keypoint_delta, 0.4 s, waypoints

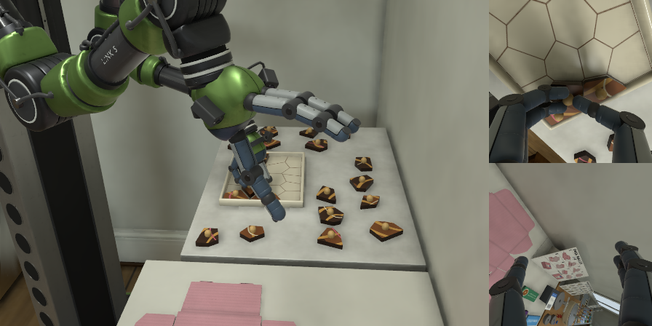R 53 270 482, 69 53 -49, 44 -85 -30, 126, tips 0 -75 146, 12 74 147, -12 74 147. L -12 659 1104, 0 100 2, 70 2 -71, 5, tips 0 11 129, 12 -11 130, -12 -11 131. Base. Camera 687, -2 47 88, 100 4 0

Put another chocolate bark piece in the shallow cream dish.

R500500500i500500500m500500500 L499511497497500503504500496t500496498i500504498m500504498 B500500500
